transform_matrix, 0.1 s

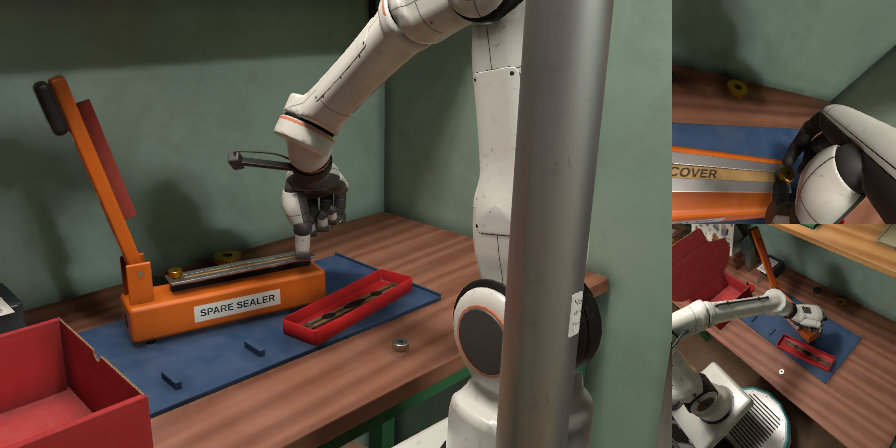R 600 -105 100, 3 -3 -100, 79 -62 4, 11, tips 25 44 154, 25 91 156, 9 61 105, -14 57 94, -31 55 84. Camera -309 541 507, 75 -59 -30, -62 -78 -1
matrix: 0.616 0.787 0.030 0.600 0.787 -0.616 -0.029 -0.105 -0.005 0.042 -0.999 0.100; gripper: 0.011; thumb: 0.025 0.044 0.154; index: 0.025 0.091 0.156; middle: 0.009 0.061 0.105; ring: -0.014 0.057 0.094; little: -0.031 0.055 0.084

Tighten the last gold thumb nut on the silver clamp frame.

matrix: 0.615 0.788 0.027 0.589 0.788 -0.615 -0.028 -0.109 -0.005 0.038 -0.999 0.099; gripper: 0.012; thumb: 0.025 0.043 0.154; middle: 0.009 0.062 0.106; little: -0.030 0.055 0.084
